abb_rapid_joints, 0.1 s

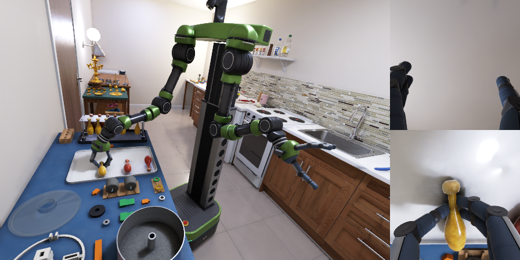R joints -13 21 64 -16 -47 -146, 649 -94 25, 2 11 -99, -98 21 0, 9, tips 0 -15 144, 12 9 145, -12 12 146. L joints 78 -8 131 1 -69 -1, 192 731 376, 22 97 8, 2 8 -100, 126, tips 0 75 145, 12 -74 147, -12 -74 147. Torso joints 709. Base. Camera 864 795 652, -65 -66 -39, -75 65 15
T_ROB_R: MoveAbsJ [-13.2,20.9,64.2,-15.5,-47.3,-145.7], vmax, fine, tool0;
T_ROB_R: g_MoveTo 8.7;
T_ROB_R: Set_thumb [0.0,-15.2,143.8];
T_ROB_R: Set_index [11.5,8.6,145.5];
T_ROB_R: Set_middle [-11.5,12.5,146.3];
T_ROB_L: MoveAbsJ [78.2,-7.9,131.0,0.8,-68.6,-0.6], vmax, fine, tool0;
T_ROB_L: g_MoveTo 126.1;
T_ROB_L: Set_thumb [0.0,75.2,145.4];
T_ROB_L: Set_index [11.5,-74.1,146.5];
T_ROB_L: Set_middle [-11.5,-74.1,146.5];
Set_torso [709.5];
Set_base [0.0,0.0,0.0];

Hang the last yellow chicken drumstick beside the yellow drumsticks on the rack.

T_ROB_R: MoveAbsJ [-13.5,20.0,70.2,-15.4,-52.4,-147.1], vmax, fine, tool0;
T_ROB_R: g_MoveTo 0.0;
T_ROB_R: Set_thumb [0.0,5.8,133.2];
T_ROB_R: Set_index [11.5,-7.1,137.5];
T_ROB_R: Set_middle [-11.5,-6.2,138.4];
